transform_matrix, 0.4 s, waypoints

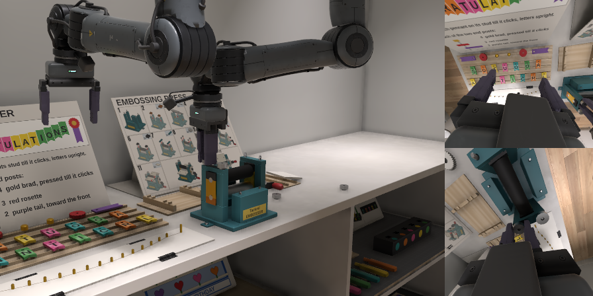R 218 0 153, 0 0 -100, -96 29 0, 24. L 400 246 253, 10 0 -99, -29 -96 -3, 94. Base. Camera -635 790 413, 70 -69 -20, -70 -71 1
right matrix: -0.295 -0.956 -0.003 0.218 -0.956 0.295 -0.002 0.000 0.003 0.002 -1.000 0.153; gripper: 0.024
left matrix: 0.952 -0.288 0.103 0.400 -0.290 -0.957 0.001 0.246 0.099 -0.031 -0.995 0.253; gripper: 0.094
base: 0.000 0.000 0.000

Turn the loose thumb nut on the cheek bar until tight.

right matrix: -0.793 -0.609 -0.003 0.218 -0.609 0.793 0.000 0.000 0.002 0.002 -1.000 0.153; gripper: 0.039
